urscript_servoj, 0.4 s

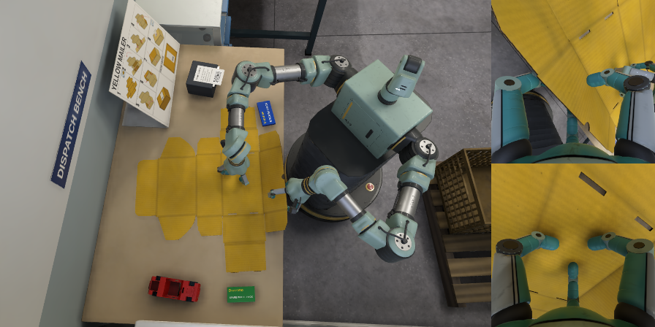R joints 105 28 -100 81 -112 108 52, 566 -156 2, 1 0 -100, -83 56 -1, 47, tips 0 -31 133, 28 16 132, -27 15 132. L joints 101 31 -88 120 -134 86 35, 509 24 40, 48 -32 -81, 67 -46 58, 45, tips 0 31 133, 26 -17 134, -25 -17 133. Torso joints 133. Base. Camera 816 203 1278, -22 -27 -94, -80 61 1
servoj([1.8247, 0.4805, -1.7424, 1.4138, -1.9487, 1.8779, 0.9105]) # right
rq_move(171) # right
set_thumb([0.000, -0.031, 0.133]) # right
set_index([0.028, 0.016, 0.132]) # right
set_middle([-0.027, 0.015, 0.132]) # right
servoj([1.7588, 0.5354, -1.5411, 2.1010, -2.3369, 1.5009, 0.6137]) # left
rq_move(174) # left
set_thumb([0.000, 0.031, 0.133]) # left
set_index([0.026, -0.017, 0.134]) # left
set_middle([-0.025, -0.017, 0.133]) # left
set_torso([0.133])
set_base([0.000, 0.000, 0.0000])

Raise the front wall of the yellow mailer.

servoj([1.8037, 0.4824, -1.7465, 1.4184, -1.9529, 1.8635, 0.9175]) # right
rq_move(162) # right
set_thumb([0.000, -0.032, 0.134]) # right
set_index([0.029, 0.017, 0.135]) # right
set_middle([-0.031, 0.018, 0.135]) # right
servoj([1.8686, 0.3568, -1.5803, 1.7114, -2.0211, 1.6554, 0.2805]) # left
rq_move(186) # left
set_thumb([0.000, 0.024, 0.132]) # left
set_index([0.029, -0.017, 0.134]) # left
set_middle([-0.021, -0.012, 0.132]) # left
set_base([0.000, 0.000, -0.0002])
